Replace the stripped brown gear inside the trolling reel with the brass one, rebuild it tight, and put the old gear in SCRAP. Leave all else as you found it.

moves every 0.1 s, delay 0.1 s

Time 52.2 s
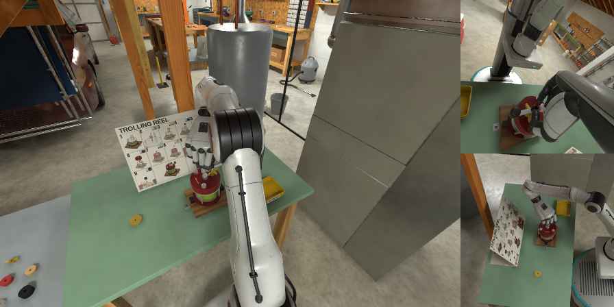C540 R481636392501600496480496402006t525547655i525587657m509562605r486557594l470555584e503555328

R500499499501501501500t500504500i501495500
Rt500499499i501495500
Ri501495500
R500500499500499500500i500498500
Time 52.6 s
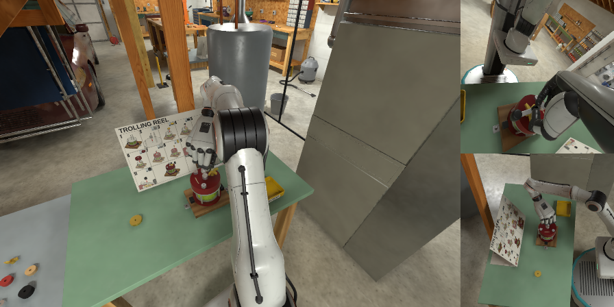C540 R481636392500600496474496404001t525549655i526581657m509562605r486557594l470555584e504554327

R501500499500489500500t500503499i500498498m500500499r500500499
R501500499500476500500t500506498i500496497m500500496r500500496l501501497
R500500499500465500500t500505499i500497498m500499495l501501496
R500499498500459500500t500505499i501495498m500500495r500500496
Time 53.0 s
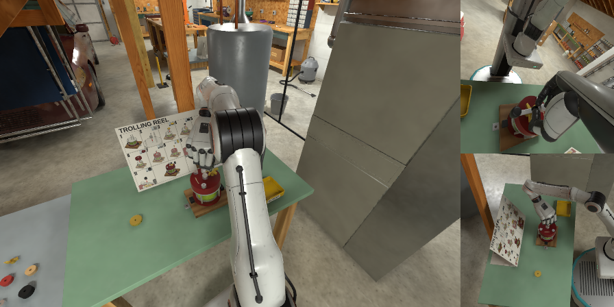C540 R481636392500600496491496400001t525549654i526580657m509562604r486557592l470555583e502555328

R501500498500453499500t500505498i501494497m500500495r500500496l500501497
R502500498500447498500t500506498i501493497m500500496r500500496l500501497
R502500498500443498500t501507497m500500496r500501496l500501497
R502499498499444498500t501508497i502492496m500500496r500501496l500501497
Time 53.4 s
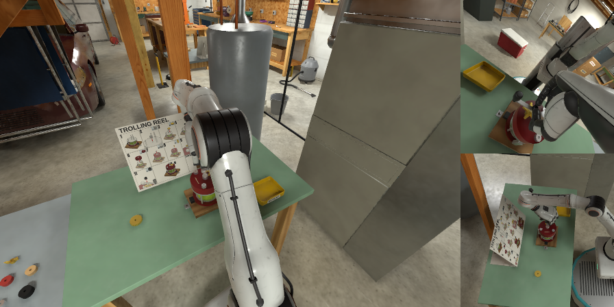C540 R481636391501600497559497419000t524550655i526581657m509562597r486557587l470557578e495553322

R502499499499444497500
R502499499500444497500t501509496i502491495m500501497r499501497l500501497
R502499499501446498500
R502499500501448499500m500501497r499501497l500501498
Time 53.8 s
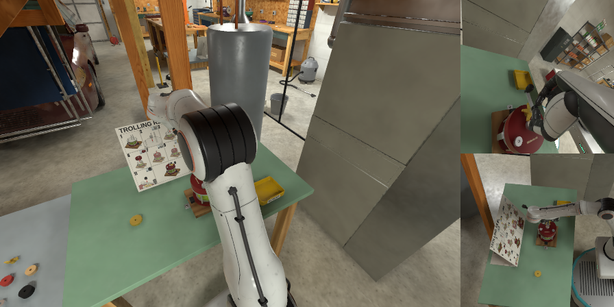C540 R482636392506600499599494491000t524550655i526581657m509562593r486558583l469558575e496543305

R502500500501451500500
R502500500501452500500m500501498r500502498l500501499
R501500500501455500500
R501500500500458501500
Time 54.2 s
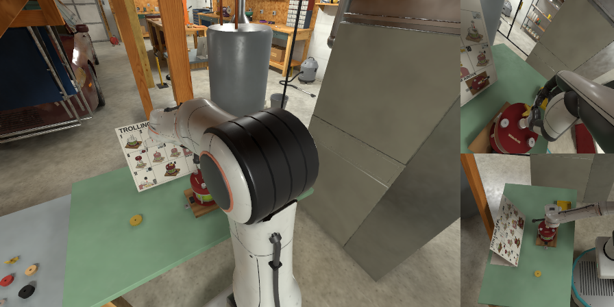C540 R482635392505600503577494563001t524550655i526580657m509563590r486559580l469559573e508535284

R501500500500463501500
R500499500501475501500
R500499499
hold
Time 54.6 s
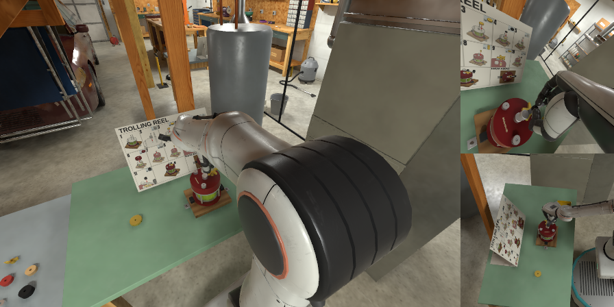C540 R482635393502600504534495594001t525550655i526581657m509564589r486560580l468560573e516534270

R500500499501500500500
hold
Rt501508496i501492496
R500499499t500503498i500496498
